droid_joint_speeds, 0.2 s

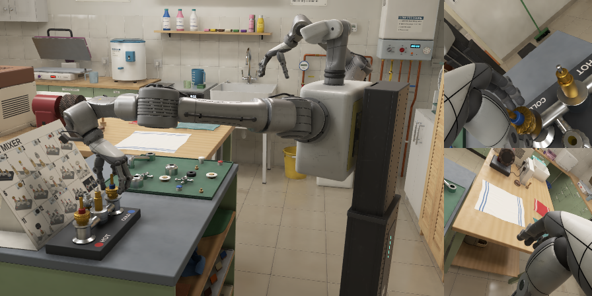R joints 26 98 16 111 -84 93 -150, 446 -401 1238, 0 0 -100, 100 0 0, 104, tips 9 -10 133, 25 112 135, 7 113 135, -11 113 131. L joints 79 73 -83 79 122 -111 -142, 559 486 974, 0 0 -100, 97 24 0, 45, tips 14 -20 134, 25 -82 136, 7 -81 135, -11 -43 71. Torso joints 698. Base. Camera -351 1361 1464, 49 -82 -28, -86 -52 2

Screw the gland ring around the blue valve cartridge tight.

[-0.01, -0.01, 0.03, 0.00, -0.01, 0.01, 0.00, 0.00, 0.000, 0.000, 0.000, 0.000, 0.000, 0.000, 0.000, 0.000, 0.000, 0.000, 0.000, 0.000, -0.14, 0.23, 0.15, -0.18, 0.60, 0.53, 1.35, 0.57, 0.000, 0.000, 0.000, 0.000, 0.000, 0.000, 0.000, 0.000, 0.000, 0.000, 0.000, 0.000, 0.000, 0.000, 0.000, 0.00]
